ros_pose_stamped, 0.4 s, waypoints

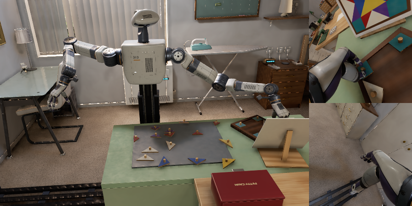R 320 -519 1021, 0 0 -100, 77 -64 0, 96, tips 15 -12 123, 21 106 124, 4 106 125, -13 107 122, -28 104 102. L 389 799 893, -1 0 -100, -92 -40 1, 8, tips 15 -31 124, 15 -63 126, 6 -44 73, -10 -41 65, -22 -39 59. Base. Camera 1745 164 1684, -91 -6 -42, -4 100 -4
right_pose: {position: {x: 0.3202, y: -0.5193, z: 1.0211}, orientation: {x: -0.905, y: -0.425, z: -0.001, w: 0.000}}
right_gripper: {position: 0.0960}
right_thumb: {thumb_x: 0.0149, thumb_y: -0.0121, thumb_z: 0.1231}
right_index: {index_x: 0.0211, index_y: 0.1057, index_z: 0.1242}
right_middle: {middle_x: 0.0040, middle_y: 0.1063, middle_z: 0.1253}
right_ring: {ring_x: -0.0125, ring_y: 0.1067, ring_z: 0.1216}
right_little: {little_x: -0.0281, little_y: 0.1044, little_z: 0.1022}
left_pose: {position: {x: 0.3890, y: 0.7993, z: 0.8930}, orientation: {x: 0.837, y: -0.548, z: -0.004, w: 0.004}}
left_gripper: {position: 0.0077}
left_thumb: {thumb_x: 0.0149, thumb_y: -0.0306, thumb_z: 0.1245}
left_index: {index_x: 0.0151, index_y: -0.0629, index_z: 0.1259}
left_middle: {middle_x: 0.0064, middle_y: -0.0437, middle_z: 0.0731}
left_ring: {ring_x: -0.0095, ring_y: -0.0406, ring_z: 0.0649}
left_little: {little_x: -0.0217, little_y: -0.0391, little_z: 0.0591}
base: {forward: 0.0000, left: 0.0000, turn_left: 0.000}

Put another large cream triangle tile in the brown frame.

right_pose: {position: {x: 0.3204, y: -0.5195, z: 1.0211}, orientation: {x: -0.905, y: -0.425, z: -0.001, w: 0.000}}
left_pose: {position: {x: 0.4048, y: 0.7533, z: 0.9212}, orientation: {x: 0.837, y: -0.548, z: -0.004, w: 0.004}}
left_gripper: {position: 0.0102}
left_thumb: {thumb_x: 0.0149, thumb_y: -0.0277, thumb_z: 0.1245}
left_index: {index_x: 0.0151, index_y: -0.0662, index_z: 0.1259}
left_middle: {middle_x: 0.0064, middle_y: -0.0437, middle_z: 0.0739}
left_ring: {ring_x: -0.0095, ring_y: -0.0406, ring_z: 0.0661}
left_little: {little_x: -0.0215, little_y: -0.0391, little_z: 0.0595}
base: {forward: 0.0000, left: -0.0002, turn_left: 0.000}
